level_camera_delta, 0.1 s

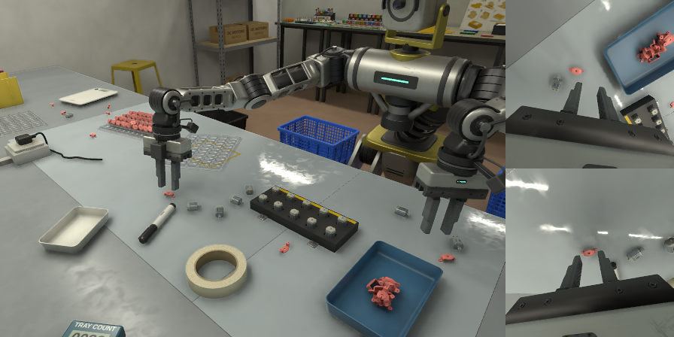R -222 449 749, -7 98 -16, 92 0 -40, 30. L 342 416 521, -9 99 -9, -100 -9 -2, 29. Base. Camera 486, -1 48 88, 100 2 0

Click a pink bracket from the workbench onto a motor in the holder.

R500500500 L525515485509488492500 B500500500
